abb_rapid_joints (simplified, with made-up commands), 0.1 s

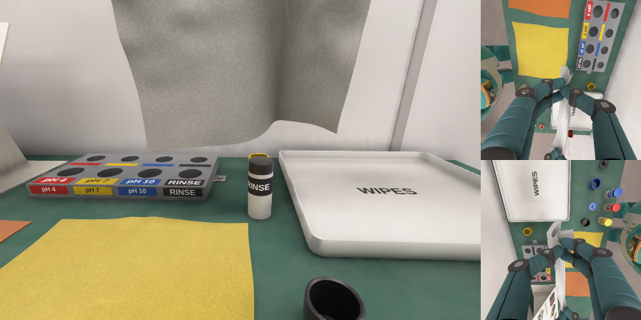R joints 133 56 -72 97 -61 103 75, 429 -81 1142, 0 0 -100, -100 0 0, 0, tips 0 -4 141, 12 7 145, -12 5 145. L joints 134 60 -74 100 -60 102 73, 426 98 1141, 0 0 -100, 100 -1 0, 0, tips 0 8 142, 12 -1 145, -12 -1 144. Torso joints 427. Base. Head 0 20. Camera 195 0 1001, 94 0 -34, 0 -100 0
T_ROB_R: MoveAbsJ [132.7,56.2,-71.9,96.9,-60.7,103.4,75.0], v10, fine, tool0;
T_ROB_R: g_MoveTo 0.0;
T_ROB_R: Set_thumb [0.0,-4.2,140.8];
T_ROB_R: Set_index [11.5,7.1,144.7];
T_ROB_R: Set_middle [-11.5,5.4,144.7];
T_ROB_L: MoveAbsJ [134.0,59.7,-74.3,99.5,-59.6,102.0,73.2], v10, fine, tool0;
T_ROB_L: g_MoveTo 0.0;
T_ROB_L: Set_thumb [0.0,7.7,142.1];
T_ROB_L: Set_index [11.5,-0.9,144.9];
T_ROB_L: Set_middle [-11.5,-1.4,144.3];
Set_torso [426.7];
Set_base [0.0,0.0,0.0];
Set_head [-0.1,20.1];

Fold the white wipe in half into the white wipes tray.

T_ROB_R: MoveAbsJ [132.8,56.1,-71.9,96.9,-60.7,103.5,75.1], v150, fine, tool0;
T_ROB_R: Set_thumb [0.0,15.2,128.8];
T_ROB_R: Set_index [11.5,-12.1,134.4];
T_ROB_R: Set_middle [-11.5,-14.4,133.7];
T_ROB_L: MoveAbsJ [134.0,59.9,-74.2,99.6,-59.6,102.0,73.2], v150, fine, tool0;
T_ROB_L: Set_thumb [0.0,-14.9,128.4];
T_ROB_L: Set_index [11.5,18.9,133.3];
T_ROB_L: Set_middle [-11.5,16.3,134.0];
Set_base [3.4,-20.2,0.0];
